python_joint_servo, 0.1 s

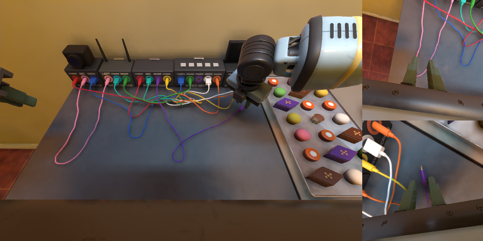R joints 131 36 -111 107 78 -84 120, 534 -215 49, 23 -25 -94, -75 -67 -1, 24. L joints 145 81 -95 132 -89 90 -128, 415 356 186, 35 0 -94, 1 -100 0, 19. Torso joints 389. Base. Head 0 55. Camera 193 0 430, 57 0 -82, 0 -100 0
right.servo_j([2.292, 0.636, -1.937, 1.870, 1.367, -1.460, 2.088])
right.gripper.move(0.024)
left.servo_j([2.528, 1.417, -1.655, 2.312, -1.548, 1.574, -2.237])
left.gripper.move(0.019)
torso.move(0.389)
base.move(0.000, 0.000, 0.000)
head.move(0.001, 0.964)

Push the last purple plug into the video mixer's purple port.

right.servo_j([2.241, 0.634, -1.951, 1.841, 1.326, -1.429, 2.089])
head.move(0.001, 0.963)
